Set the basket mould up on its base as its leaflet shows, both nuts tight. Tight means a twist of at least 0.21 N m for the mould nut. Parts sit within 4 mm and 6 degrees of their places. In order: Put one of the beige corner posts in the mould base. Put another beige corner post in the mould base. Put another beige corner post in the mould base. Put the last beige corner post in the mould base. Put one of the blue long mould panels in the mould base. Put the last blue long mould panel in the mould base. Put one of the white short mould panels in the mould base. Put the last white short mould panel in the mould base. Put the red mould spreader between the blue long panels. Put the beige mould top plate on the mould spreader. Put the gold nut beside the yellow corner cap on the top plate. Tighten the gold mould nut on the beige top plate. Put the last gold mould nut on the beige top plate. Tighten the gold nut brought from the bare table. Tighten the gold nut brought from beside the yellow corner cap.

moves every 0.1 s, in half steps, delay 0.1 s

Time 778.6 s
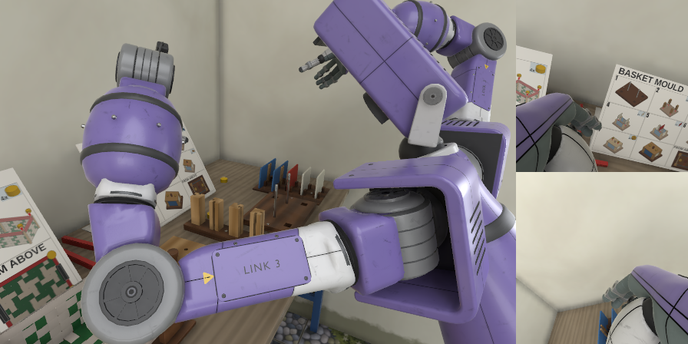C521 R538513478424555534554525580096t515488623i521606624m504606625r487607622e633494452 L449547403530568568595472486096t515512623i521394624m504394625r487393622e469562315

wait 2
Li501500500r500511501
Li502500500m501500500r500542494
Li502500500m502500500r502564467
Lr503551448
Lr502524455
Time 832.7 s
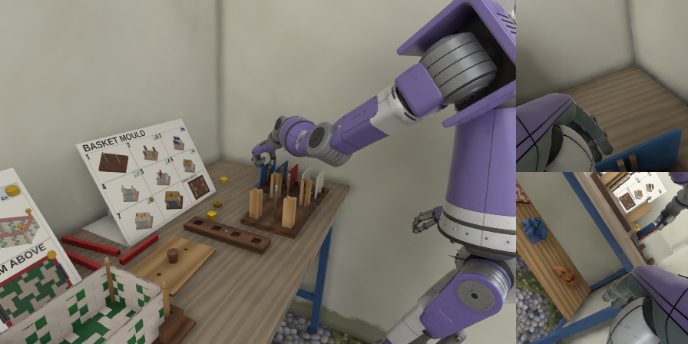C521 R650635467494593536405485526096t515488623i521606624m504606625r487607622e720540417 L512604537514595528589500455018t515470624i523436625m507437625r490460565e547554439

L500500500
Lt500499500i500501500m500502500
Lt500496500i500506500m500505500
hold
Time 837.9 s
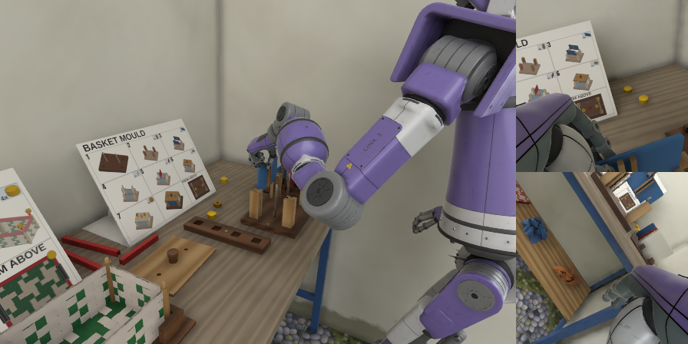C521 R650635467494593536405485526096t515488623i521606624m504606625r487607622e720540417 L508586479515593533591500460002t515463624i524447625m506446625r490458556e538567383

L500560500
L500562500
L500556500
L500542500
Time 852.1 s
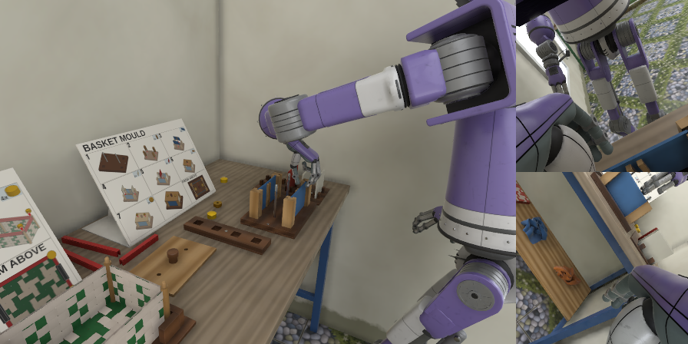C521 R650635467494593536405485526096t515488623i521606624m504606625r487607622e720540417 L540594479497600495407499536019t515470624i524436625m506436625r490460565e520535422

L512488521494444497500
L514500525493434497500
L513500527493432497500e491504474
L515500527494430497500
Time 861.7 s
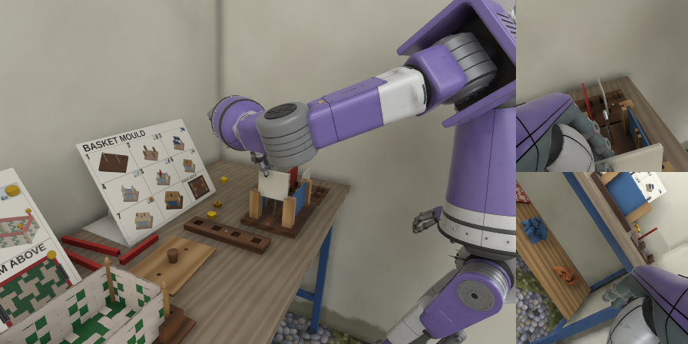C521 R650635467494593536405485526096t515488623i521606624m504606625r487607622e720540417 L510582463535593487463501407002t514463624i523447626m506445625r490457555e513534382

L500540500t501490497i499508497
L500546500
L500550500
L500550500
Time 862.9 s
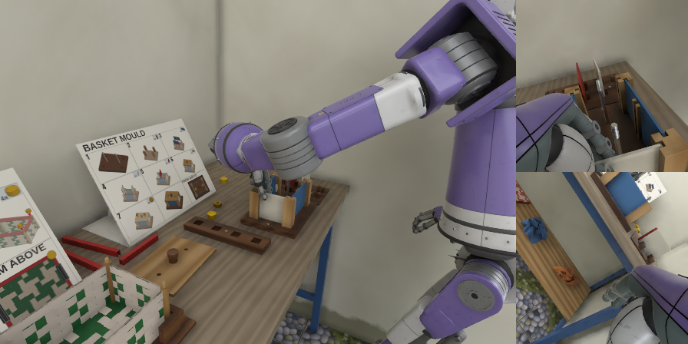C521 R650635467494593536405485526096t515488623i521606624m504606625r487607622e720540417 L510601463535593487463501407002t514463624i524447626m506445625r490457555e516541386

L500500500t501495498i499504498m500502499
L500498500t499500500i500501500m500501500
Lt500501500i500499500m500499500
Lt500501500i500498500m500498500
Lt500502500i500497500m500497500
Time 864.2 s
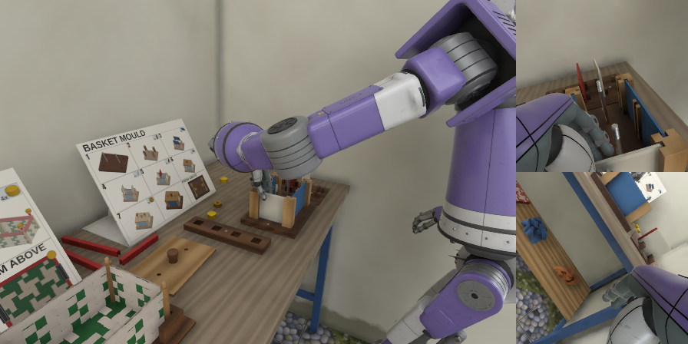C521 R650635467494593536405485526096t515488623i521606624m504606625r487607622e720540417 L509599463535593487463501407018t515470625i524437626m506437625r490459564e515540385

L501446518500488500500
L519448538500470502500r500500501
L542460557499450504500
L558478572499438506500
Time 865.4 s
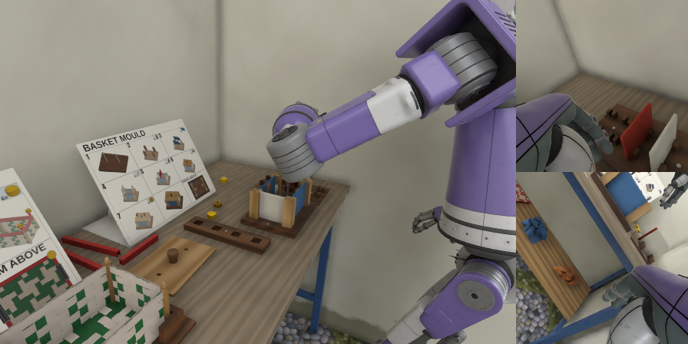C521 R650635467495593536405485526096t515488623i521606624m504606625r487607622e720540417 L538587504523596518565499424020t515471625i524436626m506435625r490460566e524551407

L556536569497440504500e581544611
L538534548497456504500
L525526529497472504500
L510514512498486502500
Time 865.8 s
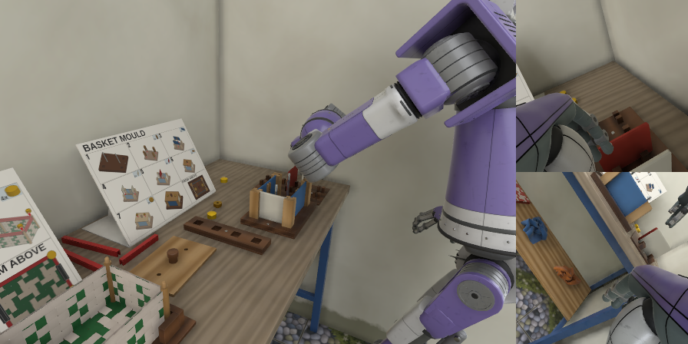C521 R650635467494593536405485526096t515488623i521606624m504606625r487607622e720540417 L547592517513596523588500452020t515471625i524436626m506435625r490460566e537557424

hold
hold
hold
L502512502
L501526504
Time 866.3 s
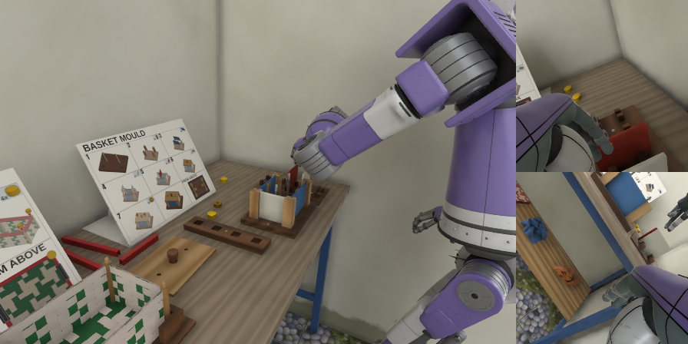C521 R650635467494593536405485526096t515488623i521606624m504606625r487607622e720540417 L548594518512597523590500456020t515471625i524436626m506435625r490460566e538558425

L503538505
L503542505
L503538505
L503532505
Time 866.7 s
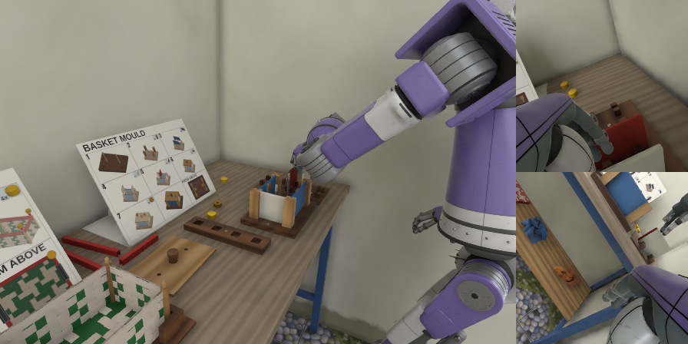C521 R650635467494593536405485526096t515488623i521606624m504606625r487607622e720540417 L548602519512597523590500456020t515471625i524436626m506435625r490460566e541560425

L501518504
hold
hold
hold
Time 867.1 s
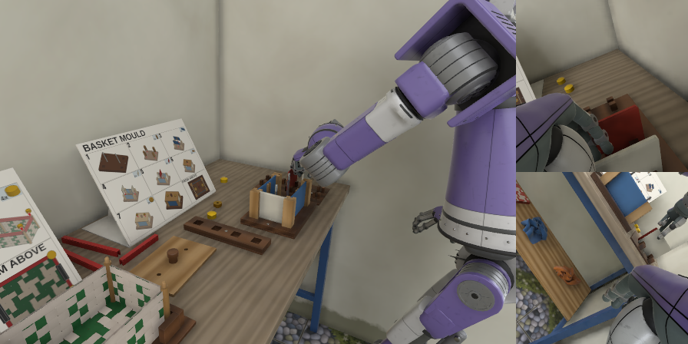C521 R650635467494593536405485526096t515488623i521606624m504606625r487607622e720540417 L549605520512597523590500456020t515471625i524436626m506435625r490460566e542561425

Lt500494500i500506500m500505500
hold
Lt500494500i500507500m500505500
Lt500494500i500507500m500505500
Lt500495500i500507500m500505500
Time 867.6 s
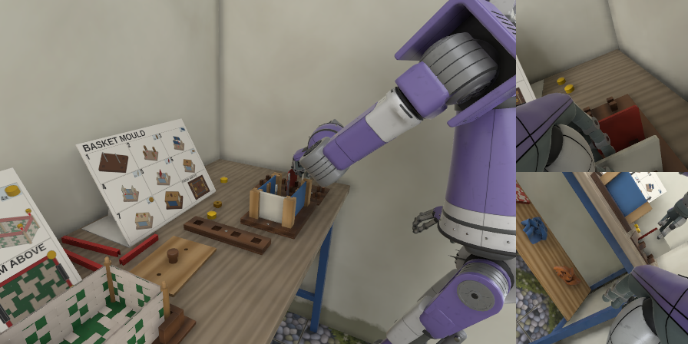C521 R650635467494593536405485526096t515488623i521606624m504606625r487607622e720540417 L548605520512597523590500456008t515465625i524442626m506441625r490460566e542561425

Lt500495500i499506499m500505500
Lt500500499i499502499m500505500
Lm500503500
Lt501491498i499505499m500501499r500500499
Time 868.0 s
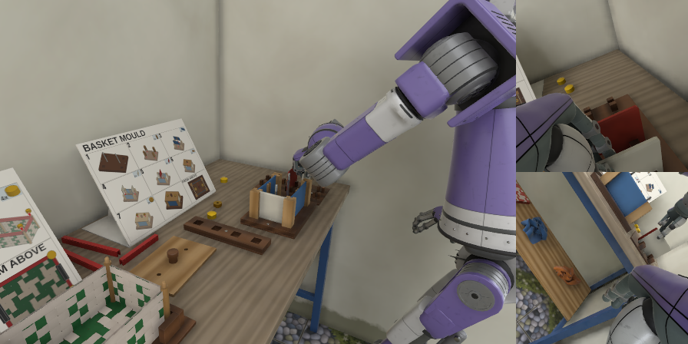C521 R650635467494593536405485526096t515488623i521606624m504606625r487607622e720540417 L548605520512597523590500456004t515465625i524446626m506446626r490460566e542561425

Lt501485496i499507498m500502498r500500497
Lt502483495i498508497m500504497
Lr500500497
L500492500m500506497r500500497
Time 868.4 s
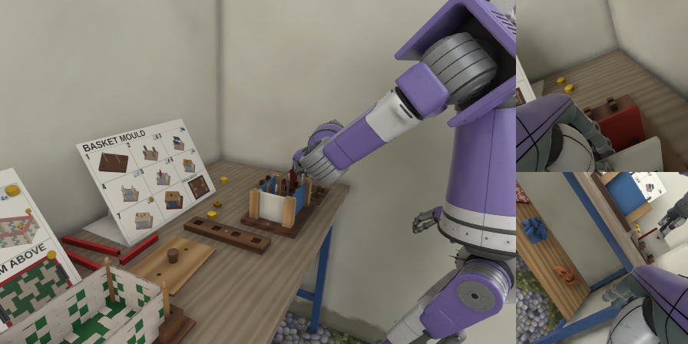C521 R650635467494593536405485526096t515488623i521606624m504606625r487607622e720540417 L548605520512597523590500456001t515462625i524446626m506445625r490460563e542561425

L500476500i498509497
L498456500500504500500r500500497e483484503
L496440497500508500500e473476501
L491428492500524500500t501486496r500499497
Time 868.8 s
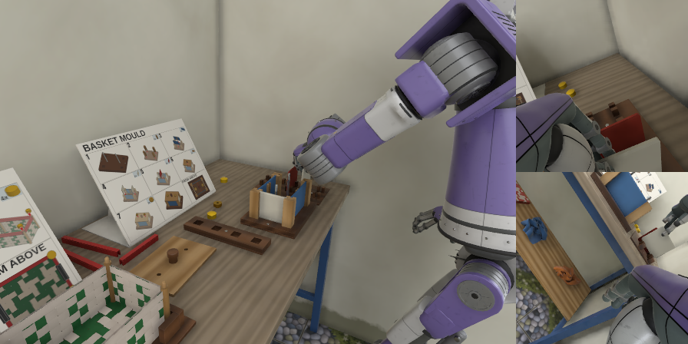C521 R650635467494593536405484526096t515488623i521606624m504606625r487607622e720540417 L548597520512597523588500453001t515462625i524446626m507445625r490459560e539558425

L483418485500546500500
L475416479500562500500
L474414477500570500500i498507497m499506497r500499498
L467424471498574500500
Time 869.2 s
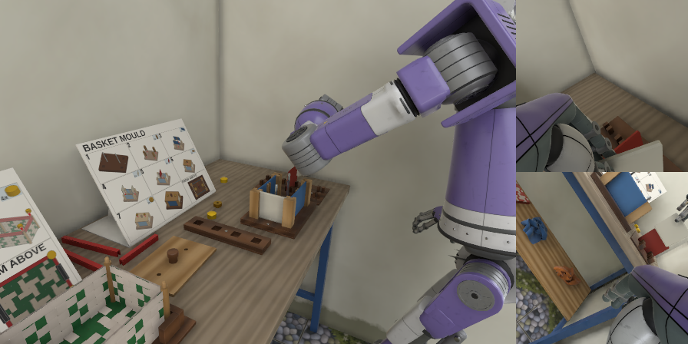C521 R650635467494593536405485526096t515488623i521606624m504606625r487607622e720540417 L544580516519597517564500424001t514462625i524447626m507445625r490458557e526549418

L458446462498574498500e439440444
L455472457500572498500e451450444
L459488460500572498500
L462496466500572498500
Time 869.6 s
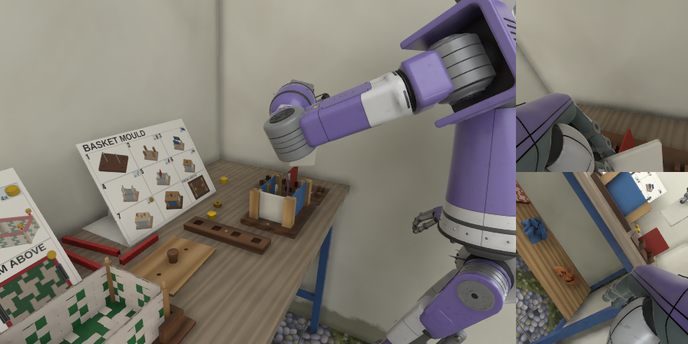C521 R650635467494593536405485526096t515488623i521606624m504606625r487607622e720540417 L537573507525597504518500402001t514462625i524446626m506445625r490458556e517539408

L465498471500572498500
L467500471500572498500
L471500472500568500500
L478506478502552500500
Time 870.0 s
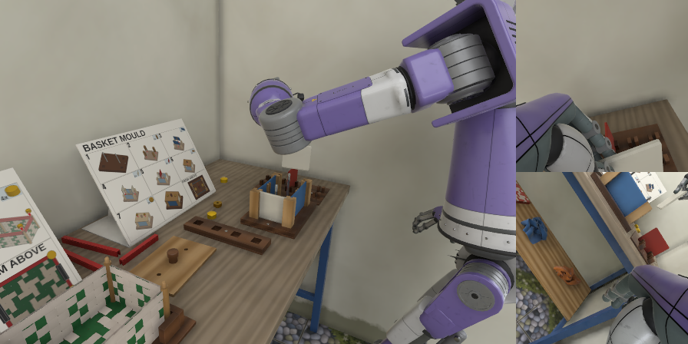C521 R650635467494593536405485526096t515488623i521606624m504606625r487607622e720540417 L530573501525597493475500403001t514462625i524446626m506445625r490458556e515536408

L488518486500532500500
L495524493500514500500
L498516498
hold
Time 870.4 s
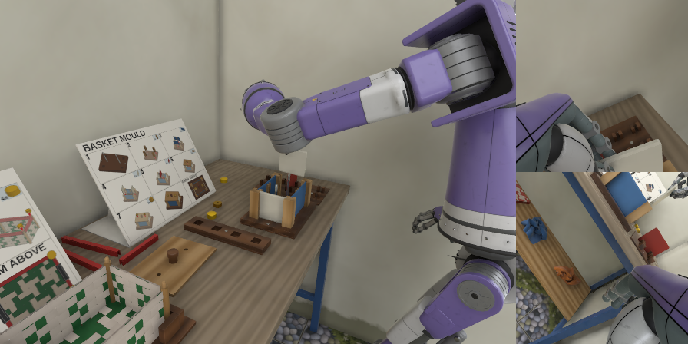C521 R650635467494593536405485526096t515488623i521606624m504606625r487607622e720540417 L528576498523597489456501410001t514462625i524446626m506445625r490458556e516536411

L500500500
hold
L500500500498496500500
L500502500494488499500t503486495r500499500
L500504500494486499500
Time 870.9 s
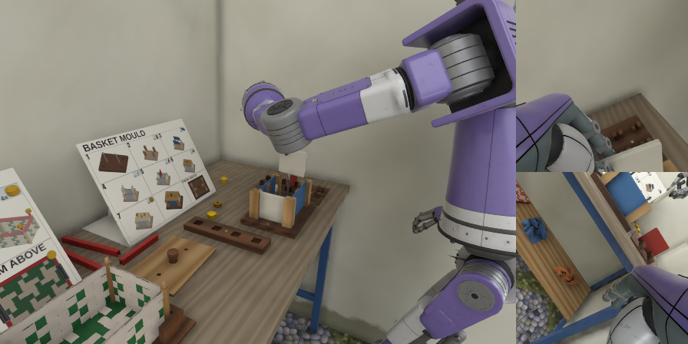C521 R650635467494593536405485526096t515488623i521606624m504606625r487607622e720540417 L528576498524596488459499409001t514462625i524446626m506445625r490458556e516536411

L500508500
L500512500
L500514500
L500512500
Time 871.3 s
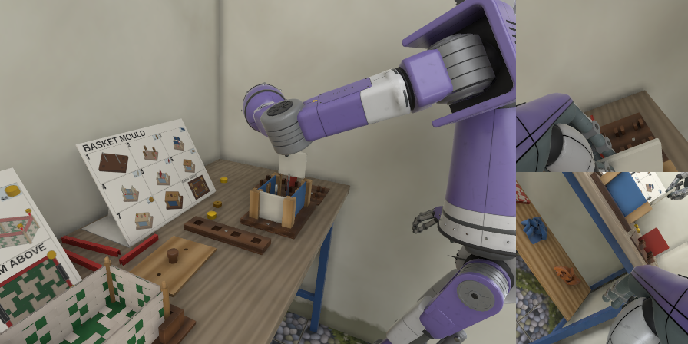C521 R650635467494593536405485526096t515488623i521606624m504606625r487607622e720540417 L528578498525596488462498407001t515462625i524446626m506445625r490457556e516537410

L500512500
L500512500
L500512500
L500512500
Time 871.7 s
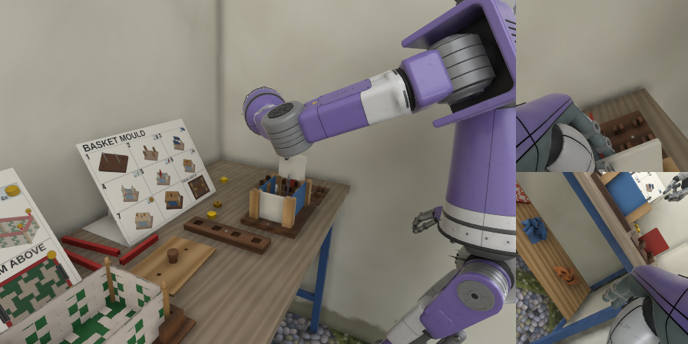C521 R650635467494593536405485526096t515488623i521606624m504606625r487607622e720540417 L528581498525596488462498407001t515462625i524446626m506445625r490457556e517538410

L500510500
L500506500
hold
hold
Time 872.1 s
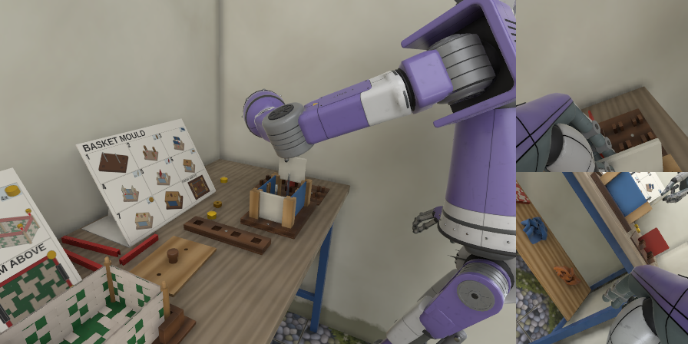C521 R650635467494593536405485526096t515488623i521606624m504606625r487607622e720540417 L528582498525596488462498407001t515462625i524446626m506445625r490457556e517539410

L500512500
L500524500
L500538500
L498548500
L498554500
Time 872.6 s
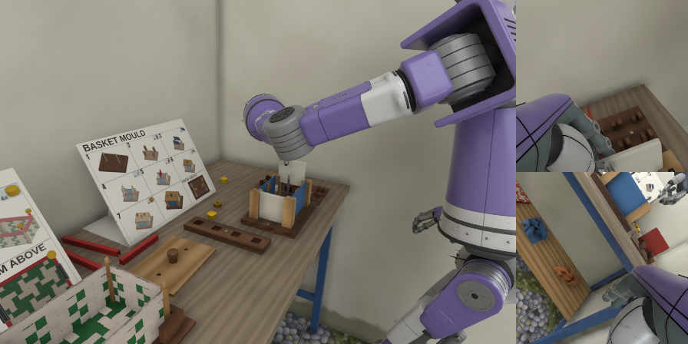C521 R650635467494593536405485526096t515488623i521606624m504606625r487607622e720540417 L528588498525596488462498407001t515462625i524446626m506445625r490457556e519541411

L500552500
L500544500i499507498m499507496
L500536500
L500526500
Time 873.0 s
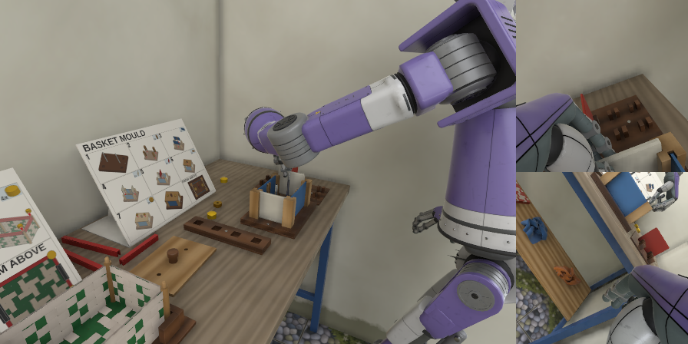C521 R650635467494593536405485526096t515488623i521606624m504606625r487607622e720540417 L528598498525596488462498407001t515462625i525446626m506445625r490457556e521545412

L500518500500502500500
L500512500
L500504500
hold
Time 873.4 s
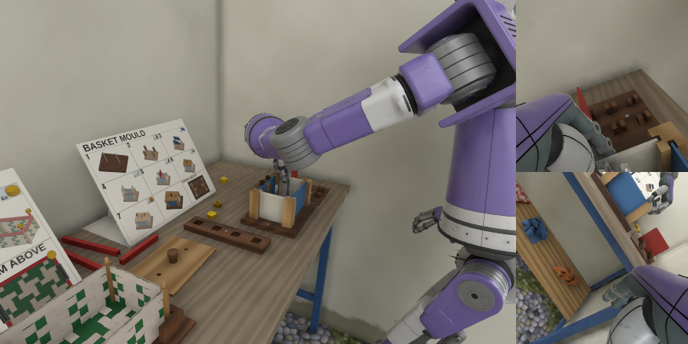C521 R650635467494593536405485526096t515488623i521606624m504606625r487607622e720540417 L528601498525596488461498408001t515462625i525446626m506445625r490457556e522546413

hold
L500500500t501493498i499503499m500503499
L500498500t501500500i500500501m500501500
Lt500501500i500499500m500499500
Lt500501500i500498500m500498500
Lt500502500i500498500m500497500
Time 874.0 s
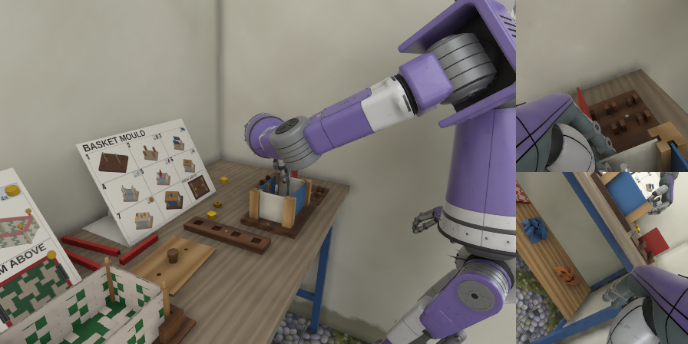C521 R650635467494593536405485526096t515488623i521606624m504606625r487607622e720540417 L528601498525596488461498408004t515464625i525445627m506444626r490457556e522546412

Lt500502500i500497500m500497500
Lt500506500i499490500m500493500r500502504
Lt500505499i499493499m500495500r500501505
Lm500497500r500501505
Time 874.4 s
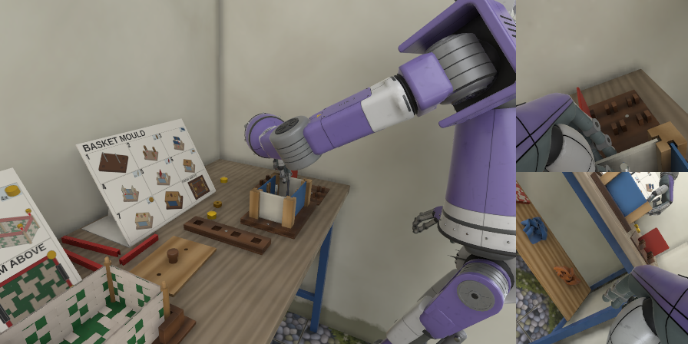C521 R650635467494593536405485526096t515488623i521606624m504606625r487607622e720540417 L528601498525596488461498408014t515467625i525439626m506438625r490458558e522546412

Lt500501499r500501505
L500498500t500501500i500499500m500499500r500501505
L498486502t500501500r500501504
L495470503500498500500
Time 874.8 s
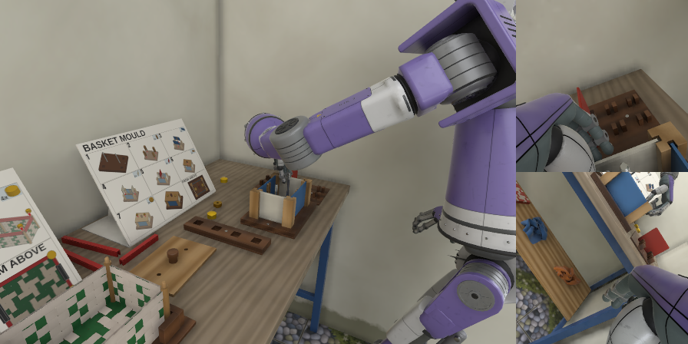C521 R650635467494593536405485526096t515488623i521606624m504606625r487607622e720540417 L528601498525596488461498408019t515470624i524436626m506436625r490459565e522546412

L495456507500494500500e485478495
L496454511500484500500e485478491
L504470523502466500500e490490486
L510490532502448500500
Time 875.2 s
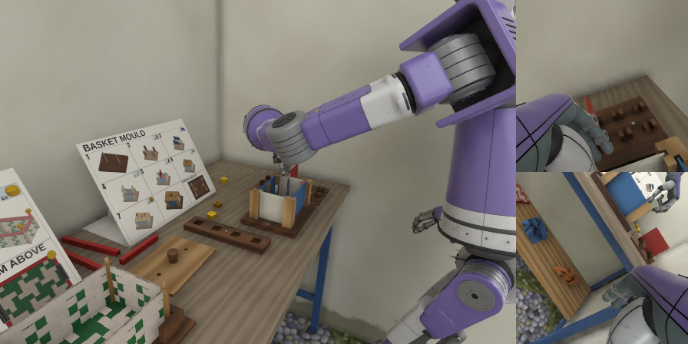C521 R650635467494593536405484526096t515488623i521606624m504606625r487607622e720540417 L527592500526596490469498405020t515471624i524436626m506436625r490460566e519542411

L516504535500440500500
L515502539502434500500
L517504538502434500500
L517504538502434500500
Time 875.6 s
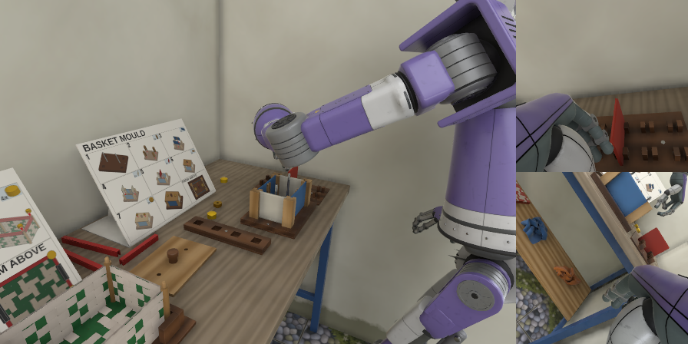C521 R650635467494593536405485526096t515488623i521606624m504606625r487607622e720540417 L530592508527596502512499401020t515471624i524436626m506436625r490460566e520545409

L517502540500432502500
L517504542500432502500
L516502544502432502500
L517504542502432500500
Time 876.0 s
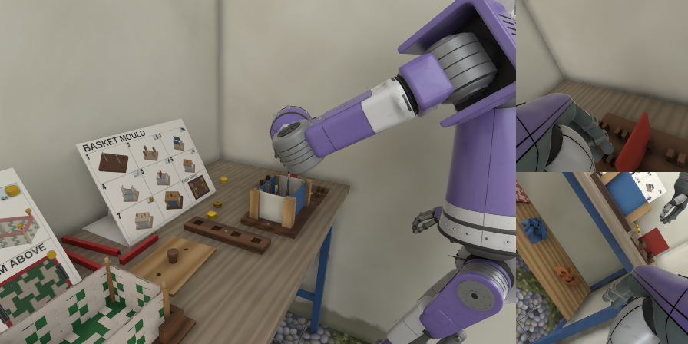C521 R650635467494593536405485526096t515488623i521606624m504606625r487607622e720540417 L533593517522597514555499417020t515471624i524436626m506436625r490460566e527551416

L517502538502434502500
L516504534500442502500
L511502527500456502500
L505502515500472502500
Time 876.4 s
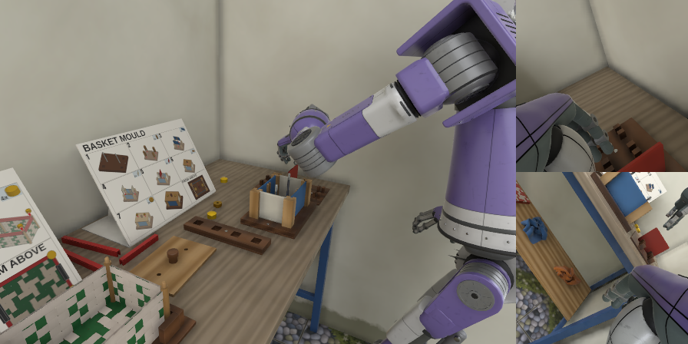C521 R650635467494593536405485526096t515488623i521606624m504606625r487607622e720540417 L536593525514596522585500447020t515471624i524436626m506436625r490460566e537555427

L503502507
L502502502500496500500
hold
hold
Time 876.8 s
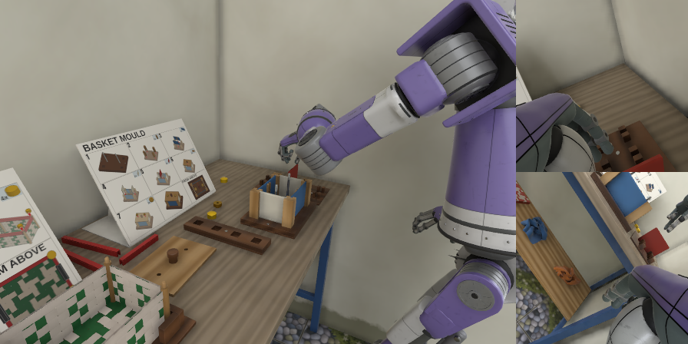C521 R650635467494593536405485526096t515488623i521606624m504606625r487607622e720540417 L536594526511596524589501455020t515471624i524436626m506436625r490460566e539555429

L502512502
L501526504498500500500
L503538505e507504505
L505540507
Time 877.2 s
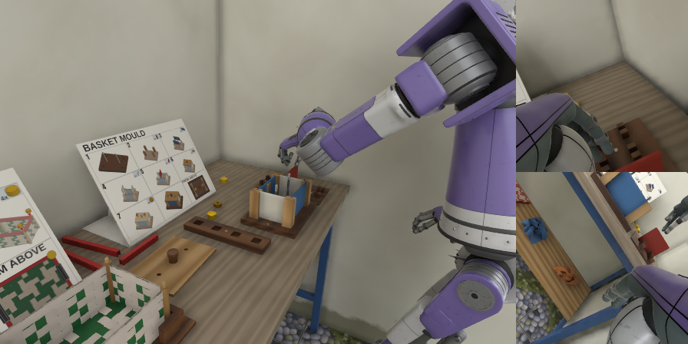C521 R650635467494593536405485526096t515488623i521606624m504606625r487607622e720540417 L537597527512597523589500455020t515471624i524436626m506436625r490460566e540556430

L505540507
L503532505
L502518502
hold
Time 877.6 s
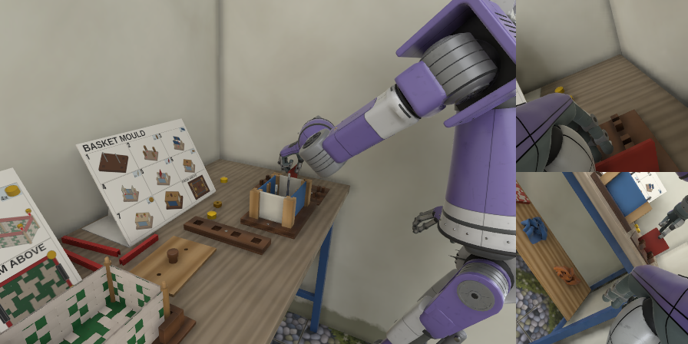C521 R650635467494593536405485526096t515488623i521606624m504606625r487607622e720540417 L537605528511597523589500455020t515471624i524436626m506436625r490460566e542557431

hold
L500500500
Lt500497500i500504500m500503500
Lt500495500i500506500m500505500
Lt500495500i500506500m500505500
Lt500495500i500507500m500506500
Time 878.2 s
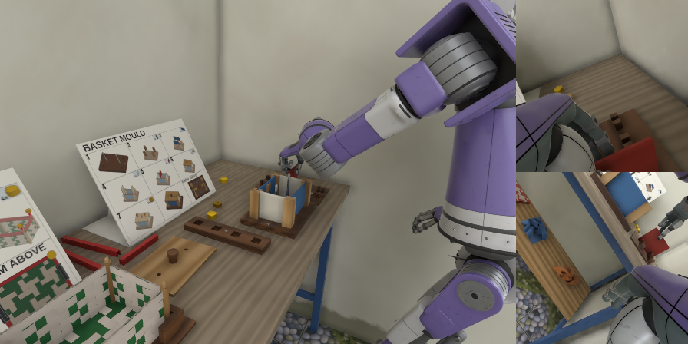C521 R650635467494593536405485526096t515488623i521606624m504606625r487607622e720540417 L537605528511597523589500455013t515467624i524440626m506439626r490460566e542557431

Lt500496500i500506500m500505500
Lt500496500i499507500m500506500
Li499504499m500506499
Lt500497499m500501499
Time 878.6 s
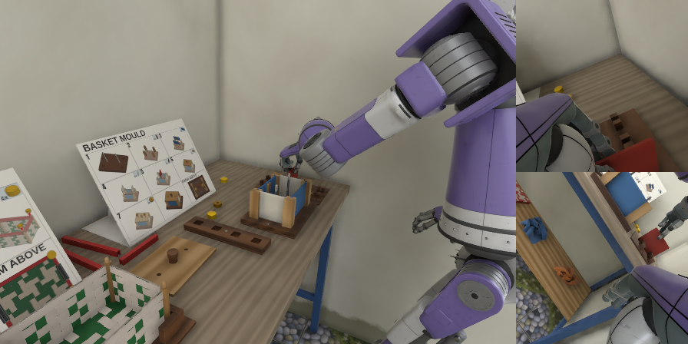C521 R650635467494593536405485526096t515488623i521606624m504606625r487607622e720540417 L537605528511597523589500455004t515464625i524446627m506445626r490460566e542557431

Lt501492497i499505497m500502498r500500499
Lt502486495i499503498m500502498r500500497
L500498500t502485495i499503498m500504498
L500484500i499503498r500500497
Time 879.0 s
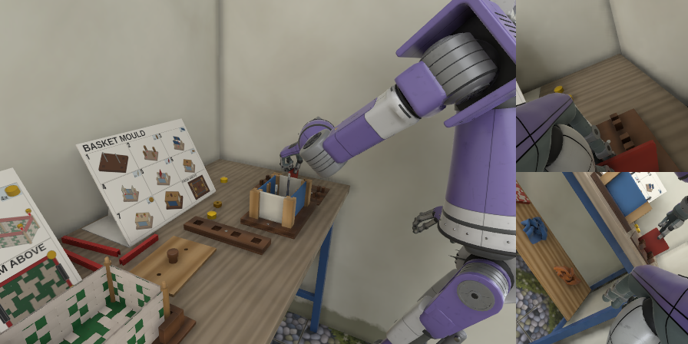C521 R650635467494593536405485526096t515488623i521606624m504606625r487607622e720540417 L537605528511597523589500455002t515464625i523448626m506447625r490460564e542557431

L500466500t502487496i499504498r500500497
L497444495500504500500
L494430489500512500500i500503498r500500497
L487412471500534500500e440468464
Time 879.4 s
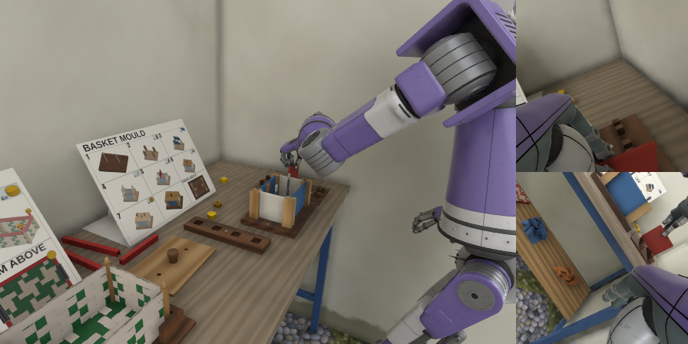C521 R650635467494593536405484526096t515488623i521606624m504606625r487607622e720540417 L537597528512597523589500454001t514464624i523449626m506447625r490460561e539555430

L482398454500556500500i500502498r500499497e420456440
L476390443500568500500e414446429
L475396436498572498500
L470422419498576498500r500499498
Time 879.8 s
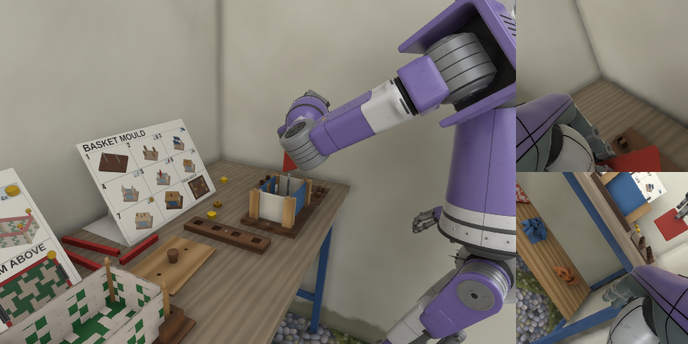C521 R650635467494593536405485526096t515488623i521606624m504606625r487607622e720540417 L534576518519597517565501424001t514464624i524449626m506446625r490459558e523545417

L467456406498574498500
L465482404500574500500
L467494413500574498500
L470502419500574498500
